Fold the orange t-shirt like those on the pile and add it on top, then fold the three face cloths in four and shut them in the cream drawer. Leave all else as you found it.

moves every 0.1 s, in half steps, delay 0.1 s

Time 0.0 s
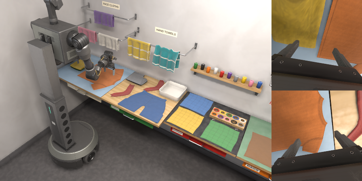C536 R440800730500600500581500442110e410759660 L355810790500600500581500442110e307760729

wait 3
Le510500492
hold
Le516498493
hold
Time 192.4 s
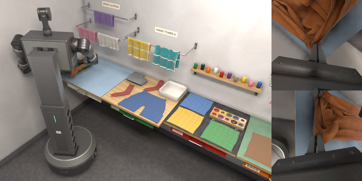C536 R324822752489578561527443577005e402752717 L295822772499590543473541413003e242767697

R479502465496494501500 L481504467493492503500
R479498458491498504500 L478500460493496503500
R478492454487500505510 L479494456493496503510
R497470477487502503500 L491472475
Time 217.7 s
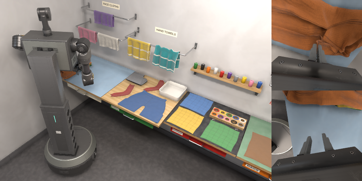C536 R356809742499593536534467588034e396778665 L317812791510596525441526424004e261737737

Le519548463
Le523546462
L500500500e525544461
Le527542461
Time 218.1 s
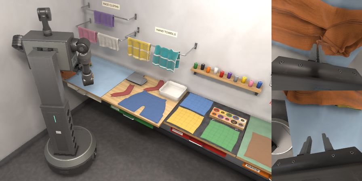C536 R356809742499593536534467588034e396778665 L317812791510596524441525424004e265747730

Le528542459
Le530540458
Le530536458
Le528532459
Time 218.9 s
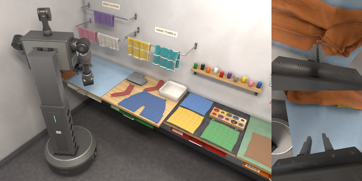C536 R356809742499593536534467588034e396779665 L317812791510596524441525423004e278761714

hold
hold
hold
L489490487502500502500
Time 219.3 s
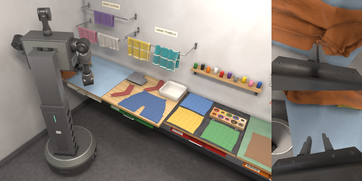C536 R356809742499593536534467588034e396778665 L317812791510596525441526424004e280763711

L477480476503498503500
L470474469503496503500
L470474469503496503500
L470474469503498505500
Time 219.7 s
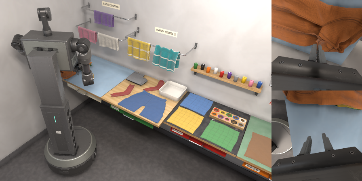C536 R356809742499593536534467588034e396778665 L313808787508596527442526423004e280766706

L470478471501498504500
L472488469501496504500
L475500468
L475506468499498504500
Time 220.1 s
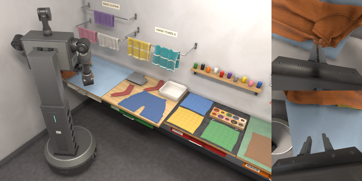C536 R356809742499593536534467588034e396778665 L307804780505596528443526422004e282769699

L475506468
L475506468500498502500
L479508466500498502500
L494510470
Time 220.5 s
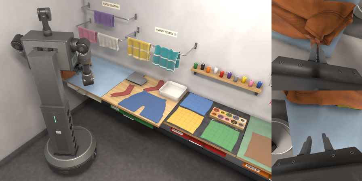C536 R356809742499593536534467588034e396778665 L302805774503596528443525422004e283773692

L512512472
L523516472
L523516472
L523514472
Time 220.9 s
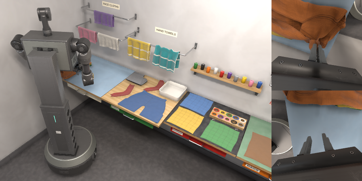C536 R356809742499593536534467588034e396778665 L305808768503596528443525421004e282774687

L522514474
L527516480500504498500
L530518484501510496500
L534518487503514497500
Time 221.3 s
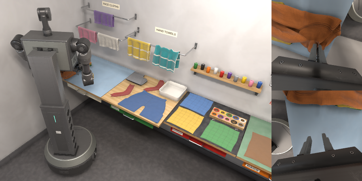C536 R356809742499593536534467588034e396778665 L310811763504596529442525423004e279776684

L534518487503514497500
L536518488503514497500
L533518489503512497500
L528520492505512497500
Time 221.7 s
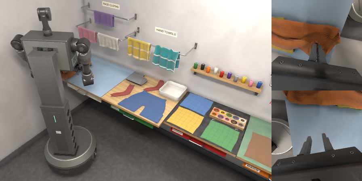C536 R356809742499593536534467588034e396778665 L317815761509595530435528429004e276776683

L526524496505510497500
L523526499503510495500
L519526498503510495500
L513516497
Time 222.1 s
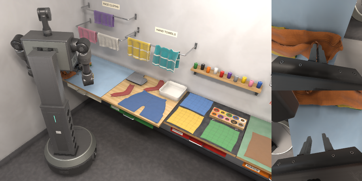C536 R356809742499593536534467588034e396778665 L322820760513594532431532435004e268775687

L504506499
hold
hold
hold
hold
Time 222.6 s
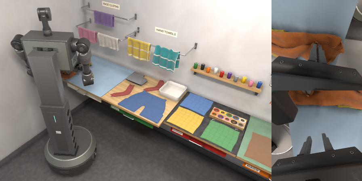C536 R356809742499593536534467588034e396778665 L323821760514594532430533436004e266775688

L494490509500498502500
L486480517498496502500
L483472523498494502500
R500500500 L483474523497494503500
L483474523497494503500
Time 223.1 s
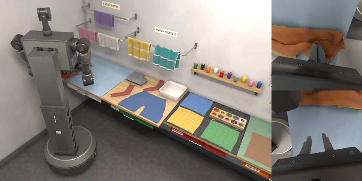C536 R356809742499593536534467588034e396778665 L321818763513594532432532434004e270775688

L483474523497494503500
L480478524498492502500
L477482528500492502500
L475484529497490503500
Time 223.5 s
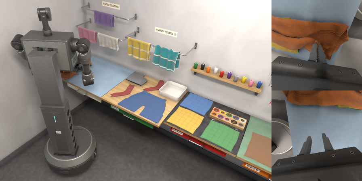C536 R356809742499593536534467588034e396778665 L317813767510595530434529431004e277774689

L475484529497490503500
L477484530497492503500
L475488527499492504500
L477490530502492502500
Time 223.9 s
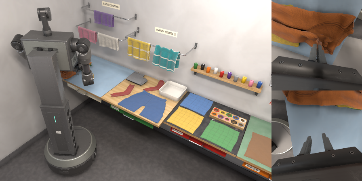C536 R356809742499593536534467588034e396778665 L312810773506595529438527426004e279772693

L477496528502492502500
L479498528503494505500
L479500528503494505500
L479502528503494505500
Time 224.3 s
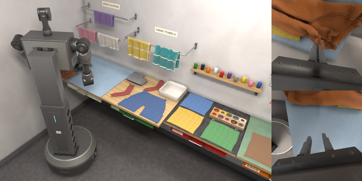C536 R356809742499593536534467588034e396778665 L307809779503595530441526423004e276771698

L482500527503494503500
L488498516
L494498507
hold
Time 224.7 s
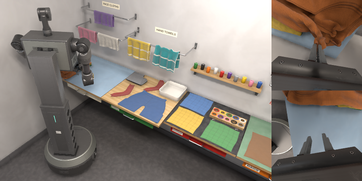C536 R356809742499593536534467588034e396778665 L303809784499595532444526421004e271769702

hold
hold
hold
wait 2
R501498506
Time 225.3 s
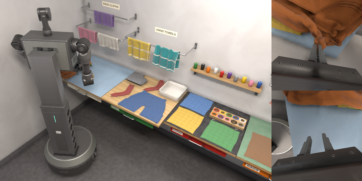C536 R356809742499593536534467588034e396778665 L303809784499595532444526422004e271769703

R504490538504500499500
R508480572508500500500
R510476592511498498500
R509476594511498498500
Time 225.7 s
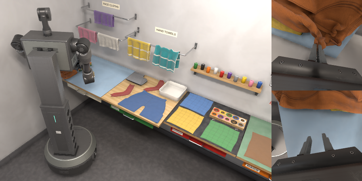C536 R357806751499592539534463586034e397777671 L303809784499595532444526422004e271769702

R509474594511498498500
R511474595513500499500
R511484597510500500500
R510496601508498500500
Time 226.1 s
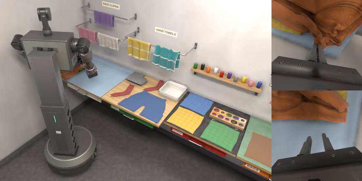C536 R358801771500589546533456584034e402771688 L303809784499595532444526422004e271769703

R509504605508498502500
R511504603508498502500
R513504604508498502500
R511502597508498500500
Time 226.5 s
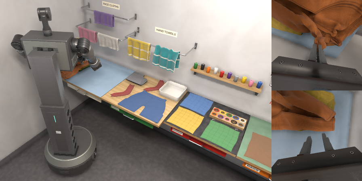C536 R360802792499586551533452582034e409760706 L303809784499595532444526422004e271769703

R508500563
R501500523
hold
hold
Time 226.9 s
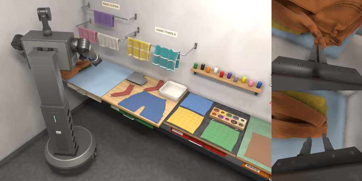C536 R362802803499585553532450580034e410753715 L303809784499595532444526422004e271769703

hold
hold
hold
R498502500
